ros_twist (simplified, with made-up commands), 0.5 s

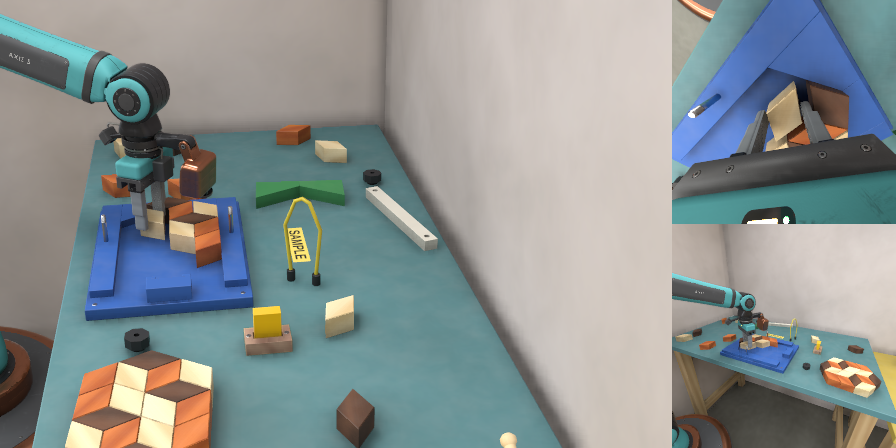R 415 -278 51, 0 0 -100, 71 70 0, 47. Base. Camera 111 -1746 757, 37 82 -44, 91 -41 0

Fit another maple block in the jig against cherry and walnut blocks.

twist: {linear: {x: 0.000, y: -0.005, z: 0.025}, angular: {x: 0.35, y: -0.34, z: 0.00}}
gripper: {position: 0.047}
cmd_vel: {linear: {x: 0.000, y: 0.000}, angular: {z: 0.000}}
